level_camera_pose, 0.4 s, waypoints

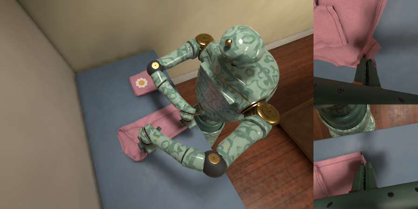R 183 907 318, 18 98 0, 44 -8 -90, 3. L -81 860 160, -15 98 -14, 56 -4 -83, 4. Base. Camera 971, -2 89 46, 100 2 0
R546727329518598500544492410003 L480715290485598486556496417004 B500500500

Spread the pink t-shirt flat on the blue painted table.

R543726335521598497543488411000 L474714300481597486539495408006
